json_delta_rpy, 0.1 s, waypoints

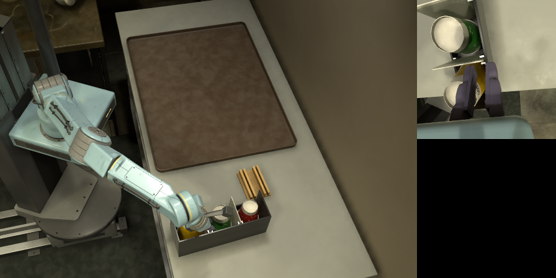R 727 -298 1012, 39 27 -88, 57 -82 -1, 13. Base. Camera 831 -904 2335, -12 56 -82, 96 29 5

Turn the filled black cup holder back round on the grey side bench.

{"arm": {"position": {"x": 27.5, "y": 18.6, "z": -63.2}, "rotation": {"roll": -0.8, "pitch": -0.3, "yaw": 0.6}}, "base": {"forward": -0.5, "left": -0.7, "turn_left": 0.0}}
